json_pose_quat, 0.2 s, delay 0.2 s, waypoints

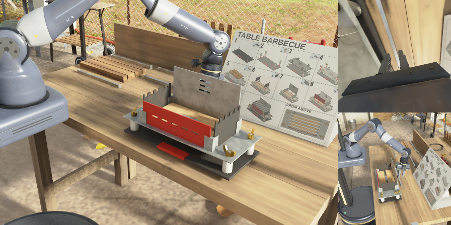R 458 -403 60, -22 0 -98, 98 0 -22, 24. Base. Camera -437 -985 582, 69 56 -45, 64 -77 2
{"arm": {"position": [0.458, -0.403, 0.060], "rotation": [0.079, -0.703, -0.702, 0.076], "gripper": 0.024}, "base": [0.000, 0.000, 0.000]}

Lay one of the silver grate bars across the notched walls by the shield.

{"arm": {"position": [0.451, -0.403, 0.033]}, "base": [0.000, 0.001, 0.000]}
